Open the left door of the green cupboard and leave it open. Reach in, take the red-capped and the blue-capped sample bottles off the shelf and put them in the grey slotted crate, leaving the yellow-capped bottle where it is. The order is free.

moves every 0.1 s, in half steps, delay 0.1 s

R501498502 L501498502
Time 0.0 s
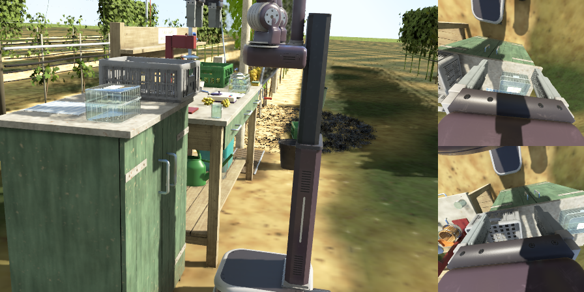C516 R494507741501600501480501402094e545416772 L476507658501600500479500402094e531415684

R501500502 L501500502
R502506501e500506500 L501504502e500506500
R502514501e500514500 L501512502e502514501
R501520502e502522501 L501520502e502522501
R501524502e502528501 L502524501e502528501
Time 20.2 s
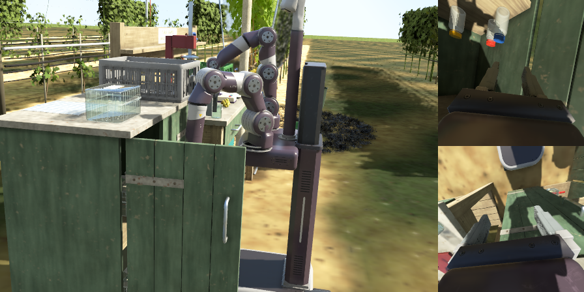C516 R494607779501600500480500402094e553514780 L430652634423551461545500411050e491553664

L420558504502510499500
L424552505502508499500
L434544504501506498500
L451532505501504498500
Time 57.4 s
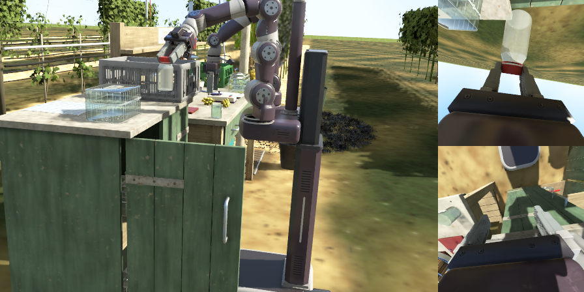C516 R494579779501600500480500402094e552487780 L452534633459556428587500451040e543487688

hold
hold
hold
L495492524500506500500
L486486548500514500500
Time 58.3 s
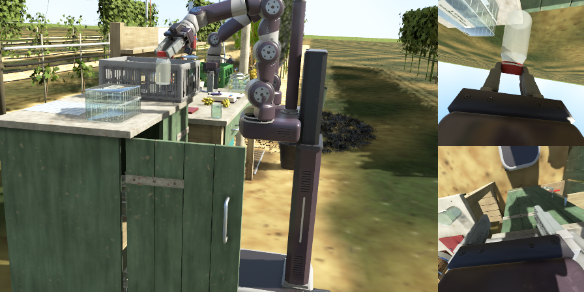C516 R494579779501600500480500402094e553486780 L448530646450555433580500440040e546486688

L463472608502534501500
L465472611500534500500
L465472609500534500500
L465472611502534499500
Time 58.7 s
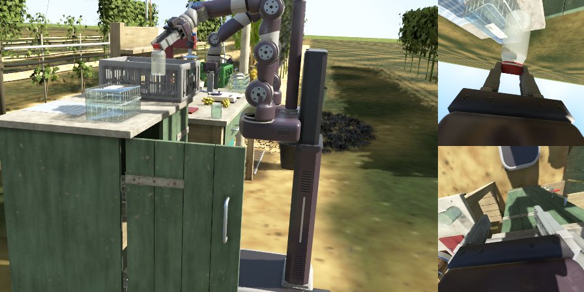C516 R494579779501600500480501402094e553486780 L441525668436555446564500424040e546486687

L465474609502532499500
R500498500 L465476611500532500500
L464478612499532502500
L466482613502530501500
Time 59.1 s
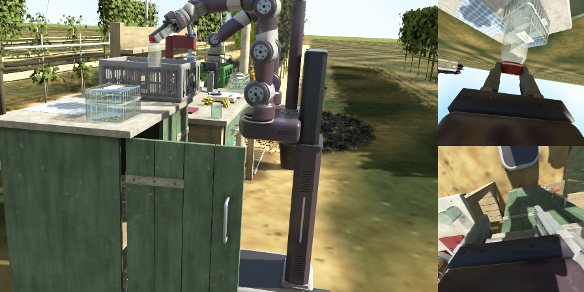C516 R494579779501600500480500402094e553486780 L434520690427556462546500411040e541486687

L466484613502530501500
L466486613499528502500
L466488611499526502500
L466490611500526500500
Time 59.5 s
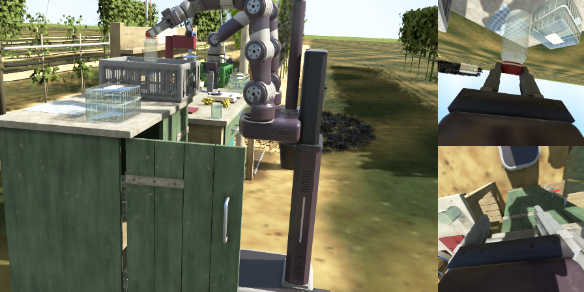C516 R494579779501600500480501402094e553486780 L427517714421556477528500404040e533486692

L468492612502524501500
L468496612502522501500
L468496612501522502500
L468498612501520502500
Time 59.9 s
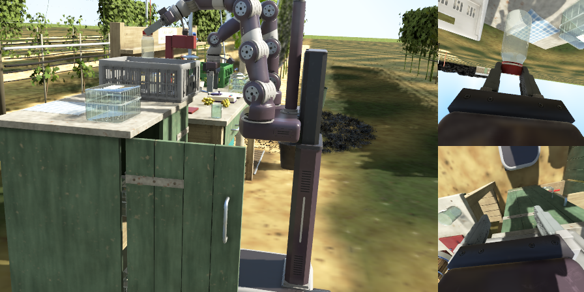C516 R494579779501600500480500402094e553486780 L421516734418557488514500401040e523488701

L468496612501520502500
L469498610500518500500
L471498602499516502500
L474496590501514502500
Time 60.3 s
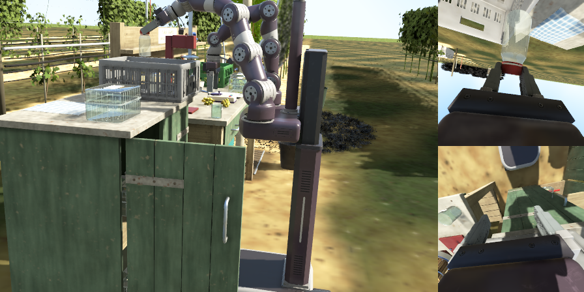C516 R494579779501600500480500402094e553486780 L414516759418557500499500400040e512495713

L480496569501510502500
L486496548501508502500
L495498524
hold
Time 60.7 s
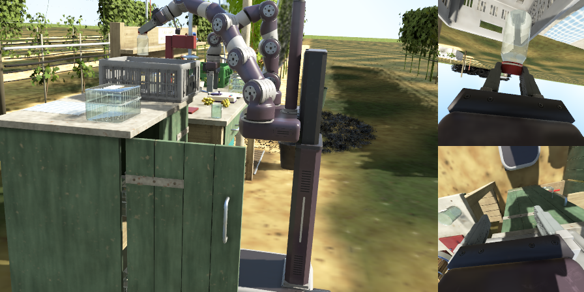C516 R494579779501600500480500402094e553486780 L409516775418556506492500400040e504504724

L502498499500500500500
hold
hold
hold
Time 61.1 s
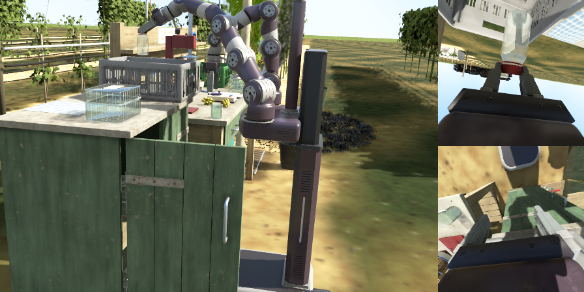C516 R494579779501600500480500402094e553486780 L409516776418556507491500400040e503505725

hold
R502498499 L503496497
L504496495
hold
hold
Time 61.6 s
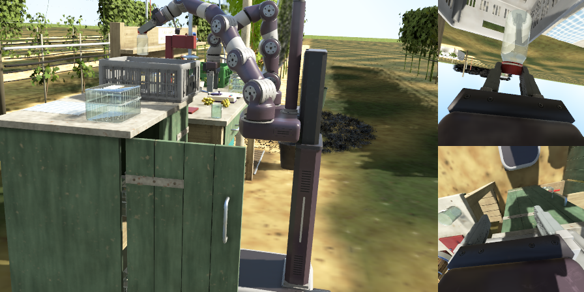C516 R494579779501600500480500402094e553486780 L409516776417556507491500400040e504505725

hold
L502518499
L502540499
L502562499
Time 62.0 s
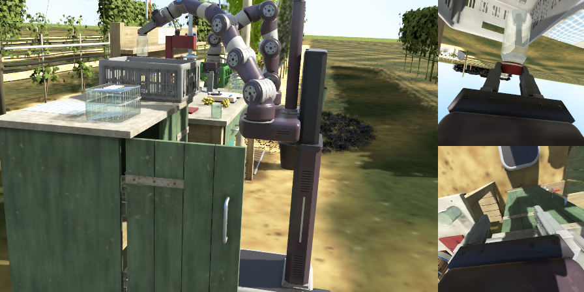C516 R494579779501600500480500402094e553486780 L409519776417556507491500400040e504504724

L502576499
L502586499
L502590499500498500500
L503592497
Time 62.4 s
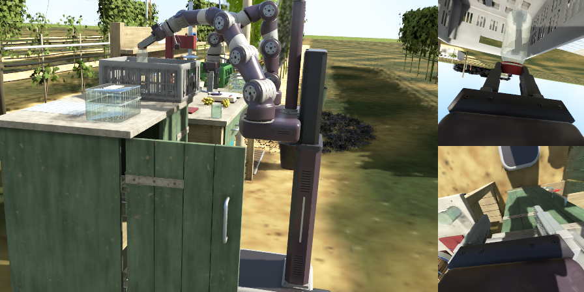C516 R494579779501600500480500402094e553486780 L409532776417556507491500400040e506502722

L502588499
L502580499
L502570499
L503554497
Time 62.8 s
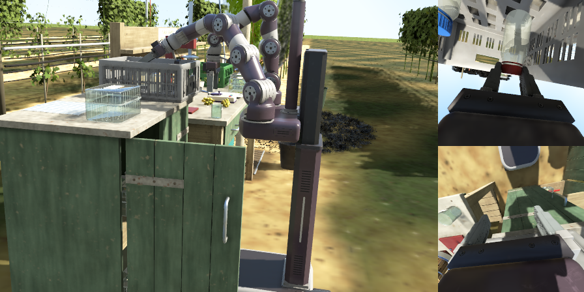C516 R494579779501600500480500402094e553486780 L409553776417556506492500400040e505503723

L503538497
L502526499
L502520499
hold
